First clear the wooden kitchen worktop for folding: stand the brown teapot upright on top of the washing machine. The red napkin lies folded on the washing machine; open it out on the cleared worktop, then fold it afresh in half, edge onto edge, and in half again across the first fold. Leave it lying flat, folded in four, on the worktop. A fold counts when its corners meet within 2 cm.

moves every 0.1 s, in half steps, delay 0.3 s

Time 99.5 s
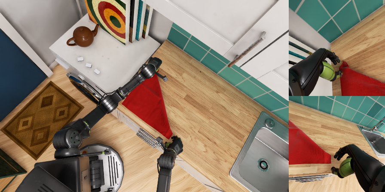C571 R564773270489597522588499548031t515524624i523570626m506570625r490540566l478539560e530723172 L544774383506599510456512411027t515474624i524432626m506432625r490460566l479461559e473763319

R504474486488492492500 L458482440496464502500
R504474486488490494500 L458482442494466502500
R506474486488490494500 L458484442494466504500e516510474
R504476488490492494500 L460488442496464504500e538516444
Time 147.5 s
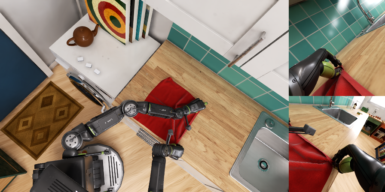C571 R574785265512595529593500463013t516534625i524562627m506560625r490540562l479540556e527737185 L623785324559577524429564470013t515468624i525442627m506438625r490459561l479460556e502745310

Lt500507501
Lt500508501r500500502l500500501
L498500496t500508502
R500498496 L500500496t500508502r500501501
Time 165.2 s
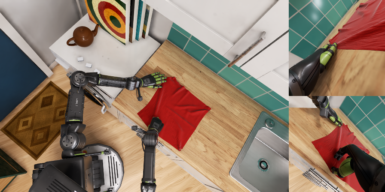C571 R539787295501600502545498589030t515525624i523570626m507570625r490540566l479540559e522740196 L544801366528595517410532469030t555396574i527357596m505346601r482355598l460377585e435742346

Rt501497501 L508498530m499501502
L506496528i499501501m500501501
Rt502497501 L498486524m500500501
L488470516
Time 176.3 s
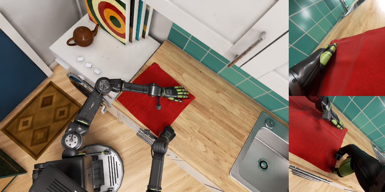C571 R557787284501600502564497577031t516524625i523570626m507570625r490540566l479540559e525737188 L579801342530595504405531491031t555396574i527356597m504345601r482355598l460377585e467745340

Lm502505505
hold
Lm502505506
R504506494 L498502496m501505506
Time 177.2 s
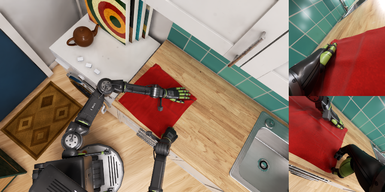C571 R560787282501600502564497577032t514523624i523570626m507570625r490540566l479540559e526738187 L582801340531595504405531491030t555396574i527357597m505346601r482355598l460377585e470746338

R556506454500498500500 L544502460500498504500e552500468
R556506454500496500500 L544504462500496504500e548504466
R554504454t498499500 L544502462m501506506e548504464
R544494458 L534492466502498504500
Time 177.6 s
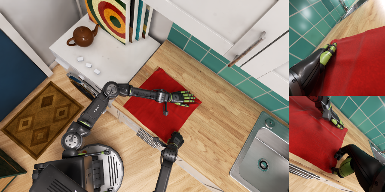C571 R570787274502600502562497578031t515524625i523570626m507570625r490540566l479540559e528739182 L590801334530595505405531490030t555396574i526357597m504346601r482355598l460377585e478746334

R536478468 L526476472500498502500
R520454482502504498500t500500499 L512454482
R504436490502506498500t501500500 L492434492m501501501
R492442492506502494500 L458436496500504494500m499496496
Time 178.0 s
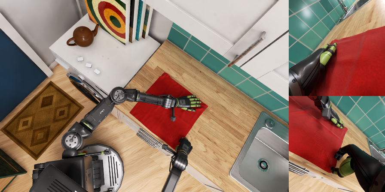C571 R581787265501600502561498579032t514523625i523570626m507570625r490540566l479540559e529740178 L600800326530595506406530487029t555396574i526357596m504348603r482355598l460377585e488746327

R490458488512500492500t501500500 L430450499500508490500m499495495
R490474484514498490500 L412462499500508488500
R490480484514494490500 L404468495500510486500
R490484484516494490500 L400472495498512486500e394498545
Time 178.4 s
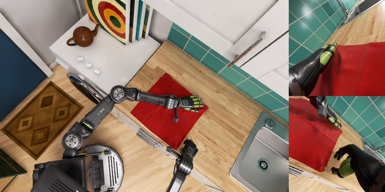C571 R584776263503600504563495578032t514523625i523570626m507570625r490540566l479540559e529735175 L598789324531595505406532488028t555396574i526357596m505350606r482355598l460377585e484741330

R490484484516494490500 L400472497498512486500
R490484482516494490500 L400470497500512486500
R490482484516494490500 L400472495500512486500
R490484484516494490500 L400472495498510486500
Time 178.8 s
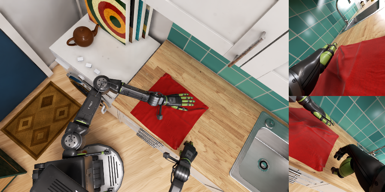C571 R582772260511598515559481578032t515523624i523570626m507570625r490540566l479540559e531735164 L578782324541591503409541495030t555396574i526357596m504347602r482355598l460377585e462741341

R490484484516494490500 L400470497498510486500
R490484484516494490500 L400470497500512486500
R492484484514494490500 L404472497500512486500
R494488486512496492500 L422478497498510488500
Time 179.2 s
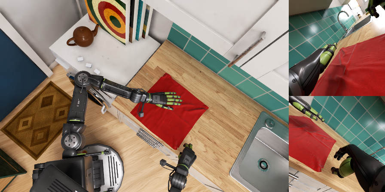C571 R581768258518594528554467578032t515523624i523570626m507570625r490540566l479540559e531737154 L557776324552586499414552502030t555396574i526357596m504347602r482355598l460377585e437742346

R494492490508498494500 L444484496498506492500e440498480
R496494496504498496500 L472490498e470502488
L492496498500502500500
R500498498
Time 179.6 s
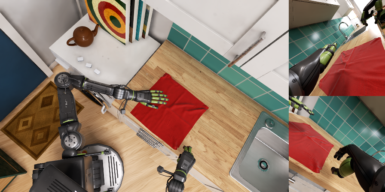C571 R579765255524589538548455575032t515523624i523570626m507570625r490540566l479540559e531740147 L537770324560580494421560508030t555396574i526357596m504347602r482355598l460377585e414742343

hold
hold
Lt511508505i500504506m500502502r500501501
Lt523532521i499514515m501513511r501520514l501508508
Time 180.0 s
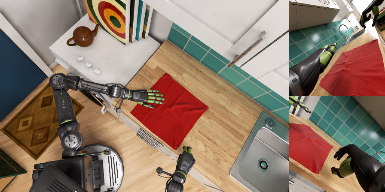C571 R579764255525588540546453575032t515523624i523570626m507570625r490540566l479540559e530741146 L533769324561579493422562509030t555396574i526357596m504347602r482355598l460377585e410742342

Lt514562538i498524521m501525518r504571519l506539520
Lt479585545i498531521m502538519r507598486l515574503
Lt441586530m501534512r506578456l517572470
Lt450557512i499514507r504534455l505543458
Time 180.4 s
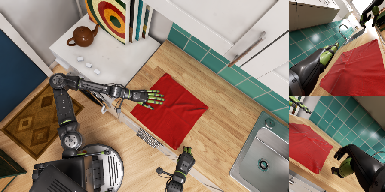C571 R579764255525588540546453575032t515523624i523570626m507570625r490540566l479540559e530741146 L533769324561579493422562509035t567405580i526361603m505351606r483360602l460379587e410742342

Lt467530498r501506478l506511471
Lt487510497r501501493l504500490
Lr500500495l502499496
R496498498502500502500 Lr500499496l501499498
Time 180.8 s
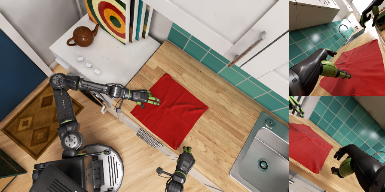C571 R579764255525588540546453575032t515523624i523570626m507570625r490540566l479540559e530741146 L533769324561579493422561509095t528502626i524392623m506392625r490460576l475461571e410742342

R492498500506502508500
R488498504510502514500
R482496508514502522500
R476494512518504532500e502502502
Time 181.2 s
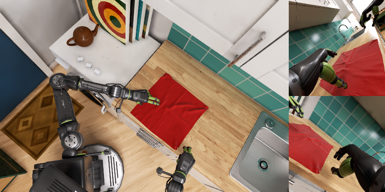C571 R579764255524588540547453575032t515523624i523570626m507570625r490540566l479540559e530741146 L533769324561579493422562509096t515512623i524394624m506394625r490460567l479461560e410742342

R472492516522506540500e500500500
R468488516526506546500e500506500
R464482518530506554500e500510500
R464476518534508562500e500510500
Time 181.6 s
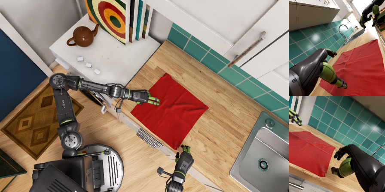C571 R575764258510587549556454569032t515523624i523570626m507570625r490540566l479540559e530742146 L533769324561579493422561509096t515512623i524394624m506394625r490460566l478461560e410742342

R464472518537510570500e500510500
R466464516537512576500e500510500
R472458516539512582500e500514502
R480454512541512590500e500514502
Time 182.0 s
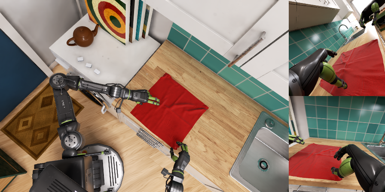C571 R566760263480571568576467556032t515523624i523570626m507570625r490540566l479540559e530744145 L533769324561579493422562509096t515512623i524394624m506394625r490460566l478461560e410742342

R488450508541512596500e500518504
R498448502541510602500e498520500
R508450498543510608500e498518500
R520456492541510612500e498514498
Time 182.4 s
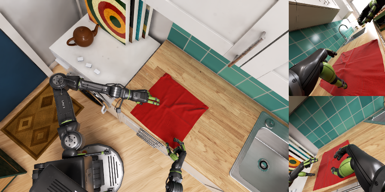C571 R560750267455526586589507545032t515523624i523570626m507570625r490540566l479540559e530746145 L533769324561579493422562509096t515512623i524394624m506394625r490460566l478461560e410743342

R530462488541510614500
R538470484541508618500
R542484480541506620500
R546498478541504620500
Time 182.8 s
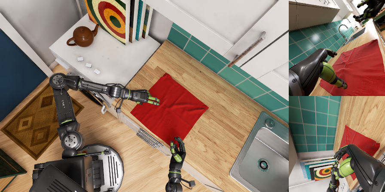C571 R562737267467463587564559549032t515523624i523570626m507570625r490540566l479540559e530750145 L533769324561579493422561509096t515512623i524394624m506394625r490460566l478461560e410742342

R548510478539504620500
R544522480539502620500
R538532482539502618500
R530540484539502616500
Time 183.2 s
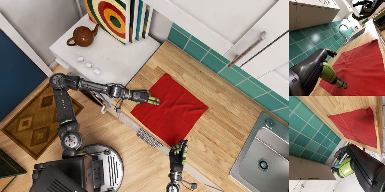C571 R574732263523432570502572569032t515523624i523570626m507570625r490540566l479540559e529755144 L533769324561579493422562509096t515512623i524394624m506394625r490460566l478461560e410742342

R522546486539500612500
R514550488537500608500
R506550490535500604500
R496550494533500600500
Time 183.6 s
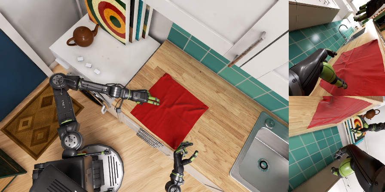C571 R585740259576462553454526585032t515523624i523570626m507570625r490540566l479540559e529758144 L533769324561579493422562509096t515512623i524394624m506394625r490460566l478461560e410742342

R490546496531500594500e496516500
R486540498529500588500e496518502
R482534500527500582500e496514500
R480530502523500574500e498510502
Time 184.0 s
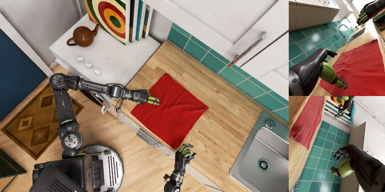C571 R588754257585516551457464583032t515523624i523570626m507570625r490540566l479540559e528760143 L533769324561579493422562509096t515512623i524394624m506394625r490460566l478461560e410742342

R480524500520502564500e498508502
R482520500518502556500e498508500
R482514500514500548500e498506500
R484510500510500542500
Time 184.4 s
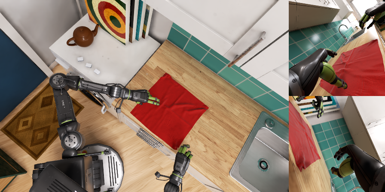C571 R584764258562553558491431572032t515523624i523570626m507570625r490540566l479540559e527763143 L533769324561579493422562509096t515512623i524394624m506394625r490460566l478461560e410742342

R488504500510500532500
R490506500506500522500
R494502498504500512500
R496498498502500504500
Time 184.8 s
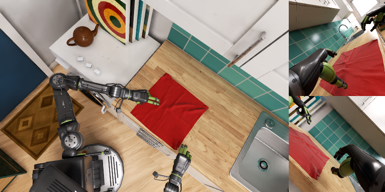C571 R579768259538565565520425563032t515523624i523570626m507570625r490540566l479540559e527765143 L533769324561579493422562509096t515512623i524394624m506394625r490460566l478461560e410742342

hold
hold
hold
hold
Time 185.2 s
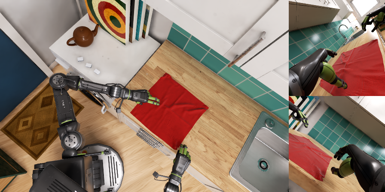C571 R578769259531567568528426561032t515523624i523570626m507570625r490540566l479540559e526766143 L533769324561579493422562509096t515512623i524394624m506394625r490460566l478461560e410742342

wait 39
R498500500t500495500i500505500m500505501 L496500496t500488501i500510501m500507500
R498500502 L492500494500502498500t500483501i500515501m500512500
R500502506 L490502494500502496500t500485501i500514501m500512500
R500502508 L488504492500502496500t500487500i500512500m500512500
R500504508 L488504490500504496500t500486500i500512500m500512500
R502504506 L486504492500504496500t500487500i500511500m500512500
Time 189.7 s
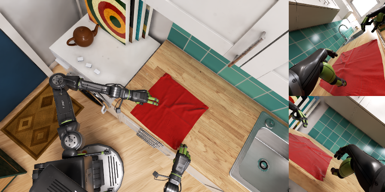C571 R578769260531567567528426561039t515520624i523574626m507574626r490540566l479540559e526766144 L533769323561578492422562510085t515502624i523404625m506400625r490460566l478461560e410742341

R502504506 L486504492500504496500t500495500i500506500m500512500
R500504508498500500500 L488504492500504496500t500498500i500505500m500505500e496464496
R500504508 L488504494500504496500t500498500i500504500m500505500e502448498
R500502508 L488504490500504496500t500498500i500502500m500501500r500500499e506448496
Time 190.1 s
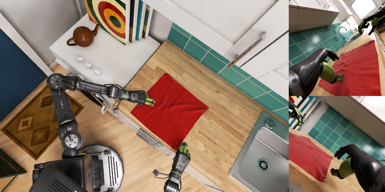C571 R578771262531567568528426561041t514519624i524575626m507575626r490540566l479540559e527766146 L530771322564577491424564511053t515485624i524419626m506416625r490460566l478461560e407741340

R500502508 L488502490500504494500t500492499i500504499m500505499r500500498l501500498
R500506506 L488506488498504496500t500498500i500502500m500502500r500500499l501500500
R502500508 L486502490500504496500t500501500i501500500r500500501
R500504508 L486506490500504496500i500499500r500500501l500500501
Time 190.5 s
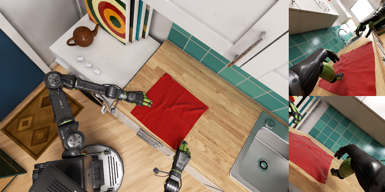C571 R579772264531568567528426562041t514519624i524575626m507575626r490540566l479540559e527766148 L528772322566574489427567513043t515482624i523424626m506423625r490460566l478461560e407731339

R500504508 L488506492500504496500i500499500
R502504508 L486506492500504496500
R502504508 L486504492498504496500
R500504508 L486504492498504496500
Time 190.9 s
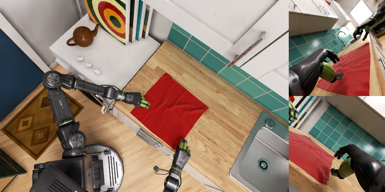C571 R579773266531568567528426562041t514519624i524575626m507575626r490540566l479540559e527767150 L525773320568572486430569515040t515481624i524425625m506425625r490460566l479461560e406729339

R500504506 L488506492500504496500
R500504506498500500500 L488506492500504496500
R500510506 L490512492
R500516504500500500500 L492518492
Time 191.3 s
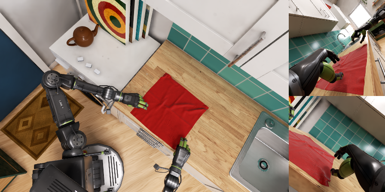C571 R580775269531568567528426562041t514519624i524575626m507575626r490540566l479540559e527767153 L523775319570570483432572516041t515481624i524425625m506425625r490460566l479461560e406727338

R500522502 L494522492
R500524498 L494524492
R498522494 L492522488
R494516488 L488516482
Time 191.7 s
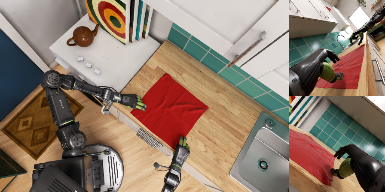C571 R580778270531568566528427562041t514519624i524575626m507575626r490540566l479540559e527767155 L521778317571568482434573517041t515481624i524425625m506425625r490460566l479461560e406727338

R486510482 L482508474
R480506476 L476502468500502500500
R480504472t501494501 L476500466t500503501
R480502472t501492501 L476500466t500504501
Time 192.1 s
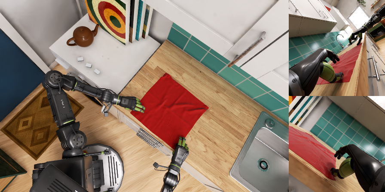C571 R580782270531568567528427562038t515522624i524575626m507575626r490540566l479540559e527769154 L519783315571568482434573517040t515480624i524425625m506425625r490460566l479461560e407729339

R482496476 L478494468t500505501
R484490476t500491501 L480488474
R484482474t500491501 L476478482t501505500
R486474468 L466472490t500501500
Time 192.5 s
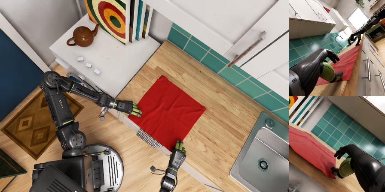C571 R576783264531568567528427562037t515523624i524575626m507575626r490540566l479540559e524775149 L514783309571568481434573517038t515478624i524425625m506425625r490460566l479461560e404727337

R480478454t500499500 L448480492t500499500
R476490442t500504500 L434490493t500498500
R480496448 L440496490
R486498462 L456498492
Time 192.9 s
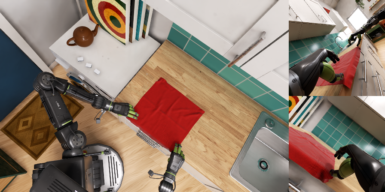C571 R573779259531568566528427562046t515514625i524575626m507575626r490540566l479540559e522777143 L508779305571568482434573517044t515484625i524425625m506425625r490460566l479461560e398723333

R492500482 L478500496
L494500500
R500498498500500502500
hold
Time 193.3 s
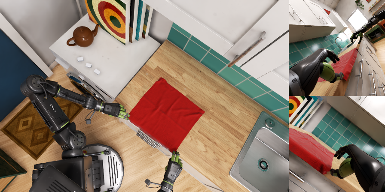C571 R568778248531568566528427562043t515517625i524575626m507575626r490540566l479540559e519777133 L496778304571568482434573517042t515482625i524425625m506425625r490460566l479461560e392713326

hold
hold
R502500498
hold
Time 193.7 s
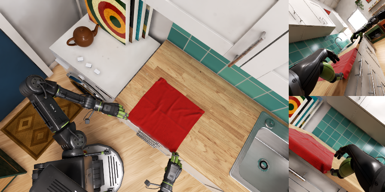C571 R568778248530568566529427562042t515518625i524575626m507575626r490540566l479540559e519777132 L495778304571568481434573517042t515482625i524425625m506425625r490460566l479461560e392712325

L502500498
R500498498
L500498498
hold
R500502498504500498500t500490500i500510500m500511500 L498502496500498498500t500510500i500490500m500490500
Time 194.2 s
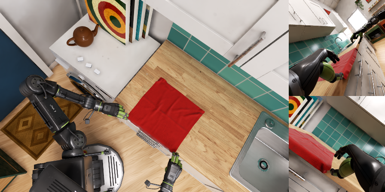C571 R568778248530568566529427562042t515518625i524575626m507575626r490540566l479540559e519777132 L495779304571568481434573517042t515482625i524425625m506425625r490460566l479461560e392713325

R498510498508500496500 L498508494500492492500
R498518498514502494500 L500514492500486486500
R496524500520502490500t500497499 L502522488500482480500i500497500m500497500
R494530502524502488500 L502526486500480476500
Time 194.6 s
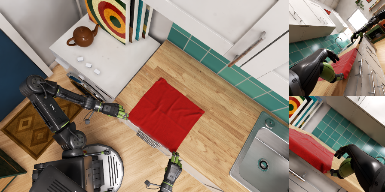C571 R568779248531567568528426561052t515513625i524580626m507580626r490540566l479540559e518778132 L495779304572567482435574516052t515487625i524420626m506420625r490460566l479461560e392713326

R496532502524502490500 L502528486500478476500
R496532500524502490500 L502528486500478476500e566562551
R496530500524502488500 L502528486500478476500e594562557
R498530502522502488500 L504528490500478478500e614564553
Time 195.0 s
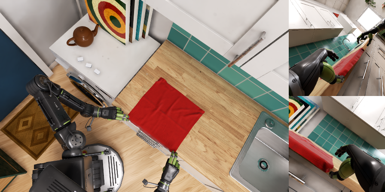C571 R568784248537553576523415548062t515508624i524585626m507586626r490540566l479540559e513786132 L496784302584554493446584507062t515492625i524415625m506415625r490460566l479461560e393725331

R500528504520502490500 L508524492500482480500e616564539
R502518510514500494500 L512516496500486486500
R506506516508500498500 L520506502500492492500
R510498520 L524498506
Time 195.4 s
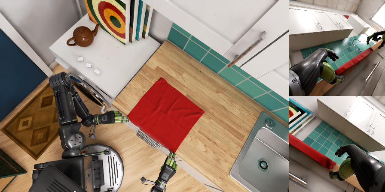C571 R567791249542536583516407533062t515508624i524585626m507586626r490540566l479540559e509793135 L497789301592539507461592498062t515492625i524415625m506415625r490460566l479461560e412739342

R512498522 L524496508
R510498520 L520498508
R508498516 L516498506
R506498508 L510498502
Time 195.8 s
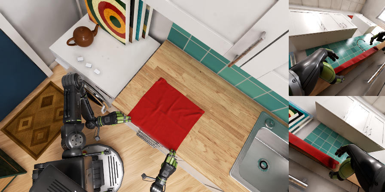C571 R569792253542531585514405527062t515508624i524585626m507586626r490540566l479540559e509794140 L501791302593534512466594496062t515492625i524415625m506415625r490460566l479461560e425746345

hold
hold
R498498498500500498500
hold
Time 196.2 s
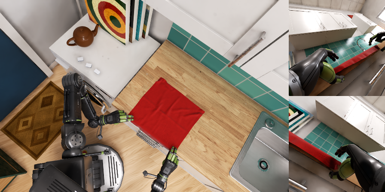C571 R571792257542531585514405528062t515508624i524585626m507586626r490540566l479540559e511794144 L505791303593534512466594496062t515492625i524415625m506415625r490460566l479461560e425746345

R500498498 L500498498
R502494498 L500494498
R504490498 L502490500
R502486494 L502484500
R496484490 L502482500
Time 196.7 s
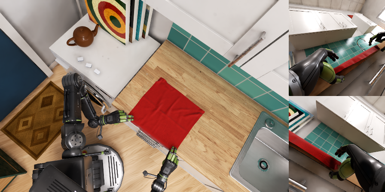C571 R571792257543531585514405528062t515508624i524585626m507586626r490540566l479540559e511794144 L505791303593534512466594496062t515492625i524415625m506415625r490460566l479461560e425746345

R492482488 L500482498
R492482488 L498482496e492490500
R492482490 L496482494e494490500
R494482492 L496484494e492492498
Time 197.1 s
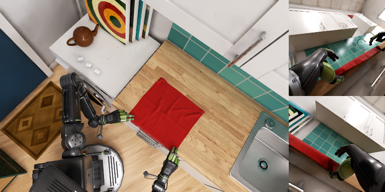C571 R571790256543531585514405528062t515508624i524585626m507586626r490540566l479540559e511793143 L505788304593534512466594496062t515492625i524415625m506415625r490460566l479461560e422745345

R496482494 L498486496e490494498
R498478496e502498498 L498486498e492492498
R500480500e504500498 L500486498
R502482502 L500490500
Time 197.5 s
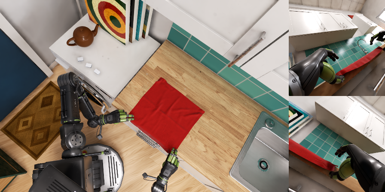C571 R570786254543531585514405528062t515508624i524585626m507586626r490540566l479540559e510793141 L505785303593534512466594496062t515492625i524415625m506415625r490460566l479461560e421742344

R502488502 L500492500
hold
hold
R500498498
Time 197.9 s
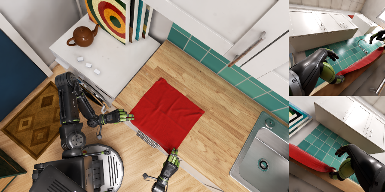C571 R570783254543531585514405528062t515508624i524585626m507586626r490540566l479540559e511792141 L505783303593534512466594496062t515492625i524415625m506415625r490460566l479461560e418741344

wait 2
R500500498t500506501i500496500m500495500 Lt500495500i500505500m500505500
R500502498 L498500498
R498502498t500506500i500496500m500495500 L498502498i500505500m500505500
R498504496i500496500m500494500 L498504498t500496500i500505500m500505500
R498504496t500503500i500495500m500494500 L498504498i500505500m500505500
